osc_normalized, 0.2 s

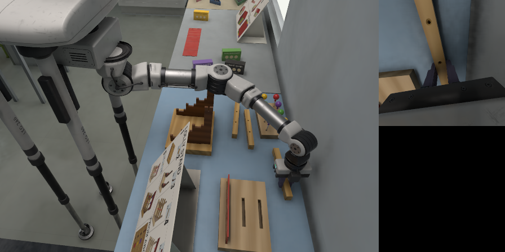R 876 -146 17, 1 -1 -100, 98 17 1, 22. Base. Camera 633 -722 856, -13 69 -71, 98 18 -1

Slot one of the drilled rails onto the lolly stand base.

[-0.001, -0.001, 0.133, 0.000, 0.000, 0.000, 1.00, 0.000, 0.000, 0.000]
